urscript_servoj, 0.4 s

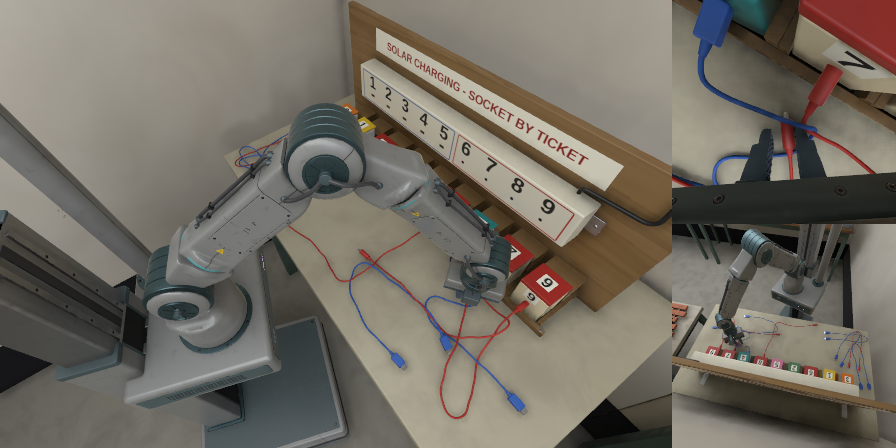R joints 4 46 -12 96 27 38 -87, 614 -94 18, 10 12 -99, 80 -60 0, 22. Torso joints 494. Base. Camera 314 -368 784, 7 60 -80, 96 -25 -10
servoj([0.0745, 0.7989, -0.2101, 1.6698, 0.4787, 0.6717, -1.5185])
rq_move(205)
set_torso([0.494])
set_base([0.000, 0.000, 0.0000])

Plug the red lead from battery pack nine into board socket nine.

servoj([0.0753, 0.8016, -0.2091, 1.6682, 0.4789, 0.6702, -1.5188])
rq_move(255)
set_base([0.000, 0.000, -0.0005])
